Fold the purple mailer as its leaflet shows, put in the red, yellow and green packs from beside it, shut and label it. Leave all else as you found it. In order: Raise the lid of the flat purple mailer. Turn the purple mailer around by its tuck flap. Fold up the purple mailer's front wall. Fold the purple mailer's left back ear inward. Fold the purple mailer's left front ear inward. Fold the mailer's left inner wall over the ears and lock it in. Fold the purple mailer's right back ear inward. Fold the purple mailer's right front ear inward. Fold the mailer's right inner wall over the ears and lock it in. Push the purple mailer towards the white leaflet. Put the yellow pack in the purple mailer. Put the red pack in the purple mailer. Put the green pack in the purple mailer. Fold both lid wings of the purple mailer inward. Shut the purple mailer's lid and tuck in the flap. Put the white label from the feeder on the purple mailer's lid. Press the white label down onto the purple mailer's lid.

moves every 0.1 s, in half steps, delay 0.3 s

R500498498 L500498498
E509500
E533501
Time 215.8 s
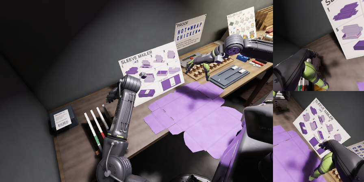C543 R576620405499600500424499565096t515488623i521606624m504606625r487607622l472604602e666588371 L473635372500600500576500435096t515512623i521394624m504394625r487393622l472396602e476617287

E566502
E599503
E622503
E630503
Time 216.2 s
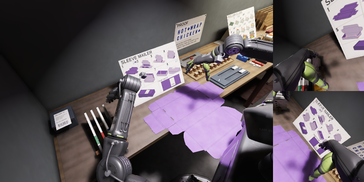C543 R576620406499600500424499565096t515488623i521606624m504606625r487607622l472604602e666588371 L473635372500600500576500435096t515512623i521394624m504394625r487393622l472396602e476617287

E623503
E601503
E567502
hold
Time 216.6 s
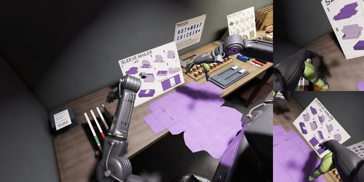C543 R576620406499600500424499565096t515488623i521606624m504606625r487607622l472604602e666588371 L473635372500600500576500435096t515512623i521394624m504394625r487393622l472396602e476617287

hold
hold
hold
hold
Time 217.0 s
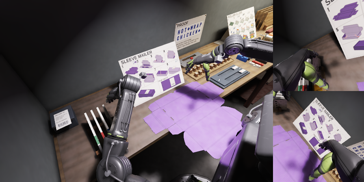C543 R576620406499600500424499565096t515488623i521606624m504606625r487607622l472604602e666588371 L473635372500600500576500435096t515512623i521394624m504394625r487393622l472396602e476617287

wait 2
R499494496 L500494497
R499486496e500490500 L500486497e500488500
R500476497e500478500 L500476497e500478500
R500466497e501468502 L500466497e500468500
R500458497e501462502 L500460497e500462500
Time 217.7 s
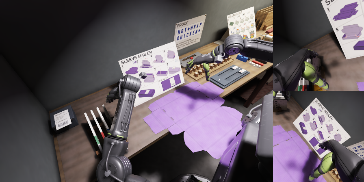C543 R575619405499600500424499565096t515488623i521606624m504606625r487607622l472604602e666587371 L473635372500600500576500435096t515512623i521394624m504394625r487393622l472396602e476616287

R499450498e500456500 L499452498e501454502
R499444498e499454498 L498444497e502450503
R500450497e499456498 L500448497e501454502
R500454497e500458500 L502452496e501456502
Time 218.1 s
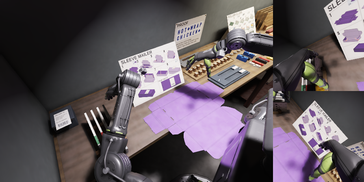C543 R576612405499600500424499565096t515488623i521606624m504606625r487607622l472604602e666579371 L473627372500600500576500435096t515512623i521394624m504394625r487393622l472396602e476608287

R500454497e500460500 L500456497e501458502
R500458497e500462500 L500458497e501460502
R499462496e501464502 L500462497e500462500
R499458496e501462502 L500458497e500460500
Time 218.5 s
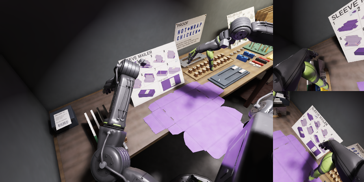C543 R576601406499600500424499565096t515488623i521606624m504606625r487607622l472604602e666569371 L473616372500600500576500435096t515512623i521394624m504394625r487393622l472396602e477598287

R500454497e500460500 L500454497e501458502
R500456497e500460500 L500456497e501460502
R500460497e501462502 L500460497e500462500
R500458497e501460502 L499458496e500460500
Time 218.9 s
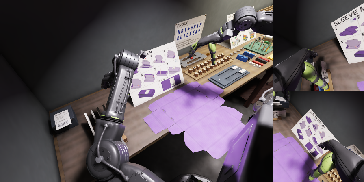C543 R575592405499600500424499565096t515488623i521606624m504606625r487607622l472604602e666560371 L473607372500600500576500435096t515512623i521394624m504394625r487393622l472396602e477589287

R499456496e500458500 L499456496e500458500
R499454496e500460500 L500456497e501458502
R499456496e500462500 L500458497e501458502
R500460497e501464502 L500460497e501462502
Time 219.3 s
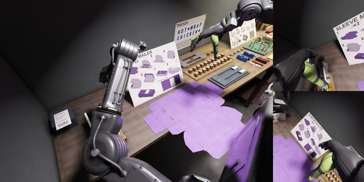C543 R576583406499600500424499565096t515488623i521606624m504606625r487607622l472604602e666551371 L472598372500600500576500435096t515512623i521394624m504394625r487393622l472396602e477581287

R500460497e501462502 L500460497e500462500
R500456497e501460502 L500458497e501460502
R500454497e500458500 L499454496e501456502
R501458494e500460500 L501456494e501458502
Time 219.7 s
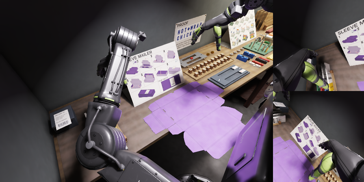C543 R575575406499600500424499565096t515488623i521606624m504606625r487607622l472604602e666543371 L472590372500600500576500435096t515512623i521394624m504394625r487393622l472396602e477572287

R501462494e501464502 L502462496e500462500
R500468497e502466503 L500470497e500468500
R500478497e502476503 L500480497e500478500
L500490497
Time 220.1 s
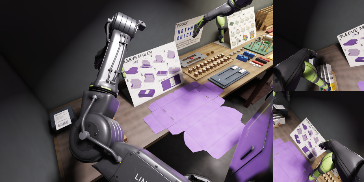C543 R575567405499600500424500565096t515488623i521606624m504606625r487607622l472604602e666536371 L472582372500600500576500435096t515512623i521394624m504394625r487393622l472396602e477565287

hold
hold
hold
hold
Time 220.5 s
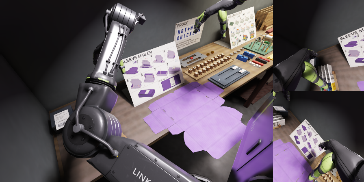C543 R575563406499600500424500565096t515488623i521606624m504606625r487607622l472604602e666531371 L472578372500600500576500435096t515512623i521394624m504394625r487393622l472396602e476560286

hold
B497496493
B489488478
B480479460
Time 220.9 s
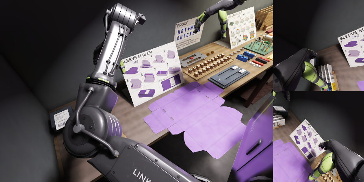C543 R575562405499600500424499565096t515488623i521606624m504606625r487607622l472604602e666531371 L473578372500600500576500435096t515512623i521394624m504394625r487393622l472396602e476560286

B473472446
B469467438
L510494499 B468466436
B470469441
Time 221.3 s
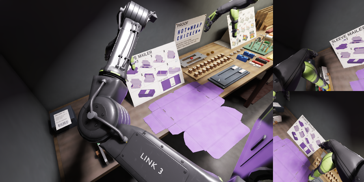C543 R599562406500600500431500572096t515488623i521606624m504606625r487607622l472604602e687532362 L493578384501600500569499428096t515512623i521394624m504394625r487393622l472396602e489560299

B475475451
B483483466
B492492484
hold
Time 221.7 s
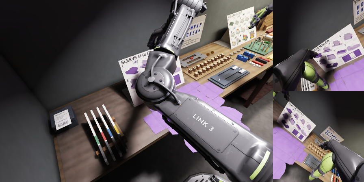C543 R643563403498600500445499583096t515488623i521606624m504606625r487607622l472604602e719531345 L535577400499600500555500416096t515512623i521394624m504394625r487393622l472396602e513560317

hold
hold
hold
hold
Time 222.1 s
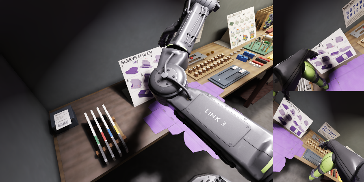C543 R647562401500600500447499585096t515488623i521606624m504606625r487607622l472604602e723530341 L538578401500600500553500415096t515512623i521394624m504394625r487393622l472396602e516560318

hold
hold
hold
hold
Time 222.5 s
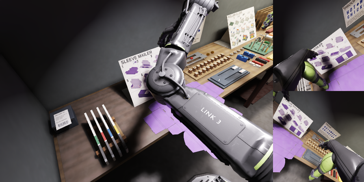C543 R648562402499600500447499585096t515488623i521606624m504606625r487607622l472604602e724531341 L540577402500600500553500415096t515512623i521394624m504394625r487393622l472396602e517560319

hold
R501498498
R503502500499500502500
R502508507498500506500e504522515
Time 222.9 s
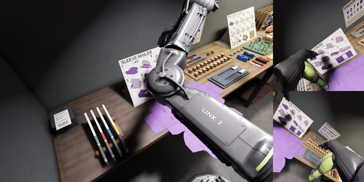C543 R647562402499600500447500585096t515488623i521606624m504606625r487607622l472604602e723531341 L539578402500600500553500415096t515512623i521394624m504394625r487393622l472396602e517560319

R500514513497500508500e507536525
R500522520496502509500e506548532 L500498497
R498530526493502510500e505556536
R496538529492500511500e502566541
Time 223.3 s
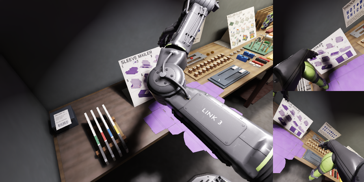C543 R648564404496600499447499585096t515488623i521606624m504606625r487607622l472604602e725535344 L540577402500600500553500415096t515512623i521394624m504394625r487393622l472396602e517560319

R493546530490500513500e499578544
R486554529489502514500e491586548
R477562531488502513500e484590548
R470570527485500514500e478598546
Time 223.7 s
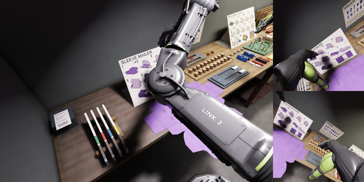C543 R647572410489599493448500585096t515488623i521606624m504606625r487607622l472604602e725545350 L540578402500600500553500415096t515512623i521394624m504394625r487393622l472396602e517560319

R462574524485498514500e469600545
R454576518484498511500e458598543
R444576511484498511500e451596539
R438576504486496509500e446592532
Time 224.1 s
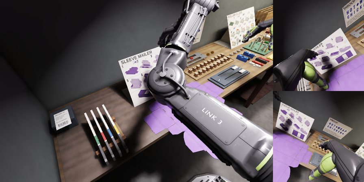C543 R640588417477595481448504585096t515488623i521606624m504606625r487607622l472604602e720570362 L540577402500600500553500415096t515512623i521394624m504394625r487393622l472396602e517560319

R435572497485496506500e443584527
R433564493485496506500e441574523
R434558488488494506500e441568516
R439548485489494504500e443558513
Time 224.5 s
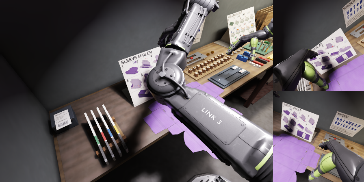C543 R627605419471590469445511583096t515488623i521606624m504606625r487607622l472604602e709589370 L540578402500600500553500415096t515512623i521394624m504394625r487393622l472396602e517560319

R448538483490496503500e451546509
R456530485493496502500e460534507
R468522486496496502500e469526505
R478512489497498500500e479516502
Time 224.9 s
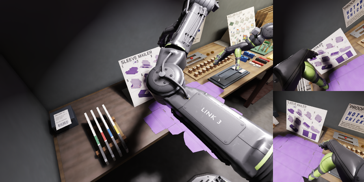C543 R613616416469586459441517579096t515488623i521606624m504606625r487607622l472604602e698602372 L539578402500600500553500415096t515512623i521394624m504394625r487393622l472396602e517560319

Re489508502
hold
R500498497
hold
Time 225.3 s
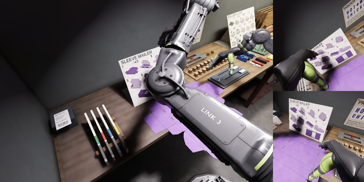C543 R609620414470585456439518577096t515488623i521606624m504606625r487607622l472604602e693605373 L540577402500600500553500415096t515512623i521394624m504394625r487393622l472396602e517560319

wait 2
R498496496
R499494494
hold
R501496496
